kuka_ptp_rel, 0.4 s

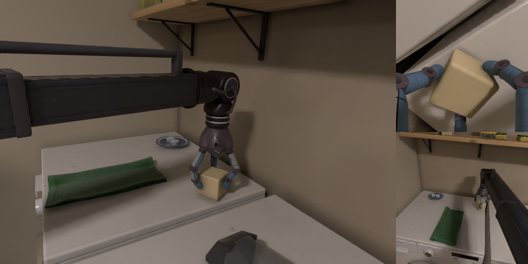R joints 78 271 271 0 -90 -106, 253 -960 45, 0 0 -100, 88 47 0, 63, tips 0 -36 146, 37 18 146, -37 18 146. Torso joints 661. Camera -232 -607 362, 81 -50 -30, -51 -86 4

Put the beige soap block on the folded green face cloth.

GRIP(48.8)
SET_index({index_x -0.2, index_y 1.1, index_z -1.0})
SET_middle({middle_x 1.4, middle_y 0.9, middle_z -0.6})
SET_torso({t1 29.5})
